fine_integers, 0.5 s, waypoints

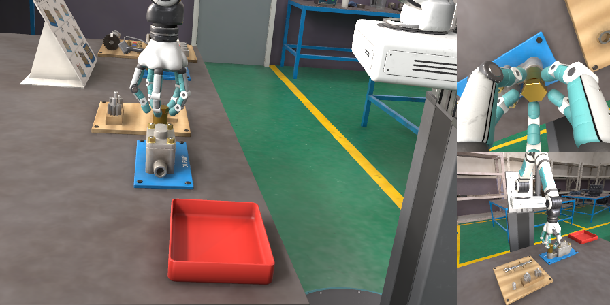R 580 59 103, 0 -1 -100, -94 -33 0, 42, tips 0 -29 147, 28 -9 147, 17 23 147, -17 24 146, -28 -9 146. Camera 346 1198 441, 6 -94 -35, -99 -10 9
58015,5859,10334,25623,-18107,81,4219,0,-2922,14688,2798,-897,14656,1715,2323,14672,-1708,2368,14640,-2754,-912,14647

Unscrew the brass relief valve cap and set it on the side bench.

58005,5877,10391,27354,-15478,28,2597,0,-1785,14692,1918,-614,14665,1492,1959,14698,-1190,1671,14650,-1952,-674,14656
